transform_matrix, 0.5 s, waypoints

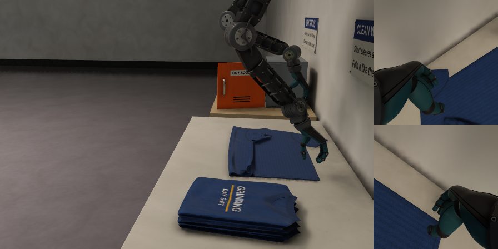R 195 -202 872, -10 0 -100, 100 1 -10, 37, tips 15 21 124, 21 73 125, 4 73 125, -12 74 122. L 159 176 1024, -39 -1 -92, -92 -1 39, 47, tips 14 -16 124, 21 -78 125, 4 -78 125, -12 -78 122. Base. Camera -87 -1692 1419, -14 95 -27, 99 15 0
right matrix: -0.009 0.995 -0.099 0.195 1.000 0.009 -0.003 -0.202 -0.002 -0.099 -0.995 0.872; gripper: 0.037; thumb: 0.015 0.021 0.124; index: 0.021 0.073 0.125; middle: 0.004 0.073 0.125; ring: -0.012 0.074 0.122
left matrix: 0.009 -0.923 -0.386 0.159 -1.000 -0.007 -0.006 0.176 0.003 0.386 -0.923 1.024; gripper: 0.047; thumb: 0.014 -0.016 0.124; index: 0.021 -0.078 0.125; middle: 0.004 -0.078 0.125; ring: -0.012 -0.078 0.122
base: 0.000 0.000 0.000

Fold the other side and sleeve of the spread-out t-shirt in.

right matrix: -0.009 0.995 -0.099 0.195 1.000 0.009 -0.003 -0.202 -0.002 -0.099 -0.995 0.873; thumb: 0.015 0.020 0.124
left matrix: 0.009 -0.923 -0.386 0.159 -1.000 -0.007 -0.006 0.176 0.003 0.386 -0.923 1.013; thumb: 0.015 -0.016 0.124
base: 0.000 0.000 -0.004
